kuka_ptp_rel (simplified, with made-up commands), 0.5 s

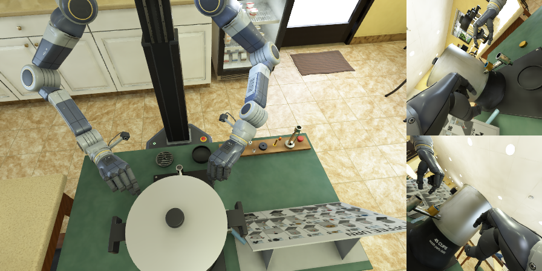R joints 62 45 -110 80 36 20 -1, 568 -81 186, 68 41 -61, 39 50 77, 30, tips 15 15 124, 15 78 125, 7 44 74, -10 40 66, -21 39 59. L joints 72 44 -94 88 82 -33 -67, 544 178 164, 47 -12 -87, -46 81 -36, 14, tips 15 -27 124, 15 -67 126, 6 -43 74, -10 -40 66, -21 -39 60. Torso joints 649. Base. Camera 830 113 807, -59 4 -81, 10 100 -2

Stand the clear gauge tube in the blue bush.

R: PTP_REL {A1 0.04, A2 -0.03, A3 0.00, A4 0.05, A5 -0.01, A6 -0.03, A7 -0.04}
R: GRIP(30.2)
L: PTP_REL {A1 -7.32, A2 -11.45, A3 9.50, A4 -18.04, A5 12.03, A6 8.27, A7 -22.01}
L: GRIP(13.4)
